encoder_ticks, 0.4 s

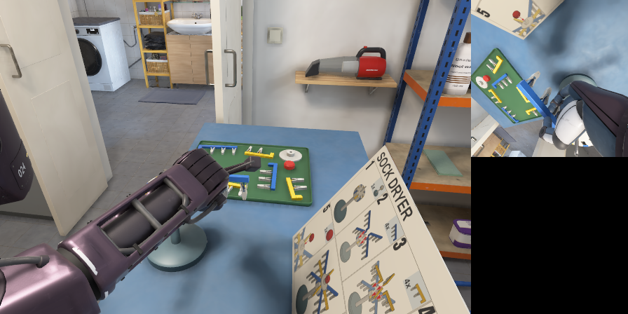R joints 84 76 -83 110 122 -55 131, 468 -180 208, 30 95 -9, -1 -9 -100, 3, tips 14 28 90, 16 49 91, 6 38 54, -8 36 48, -18 35 44. Torso joints 662. Base. Camera 325 -667 556, 31 80 -52, 93 -37 -1
3005,2914,1101,3305,3440,1423,3539,3,14,28,90,16,49,91,6,38,54,-8,36,48,-18,35,44,662,0,0,2048

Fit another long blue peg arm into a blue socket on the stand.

2991,2919,1102,3310,3446,1446,3507,0,14,32,89,16,44,89,6,38,54,-8,36,48,-18,34,43,662,0,0,2048
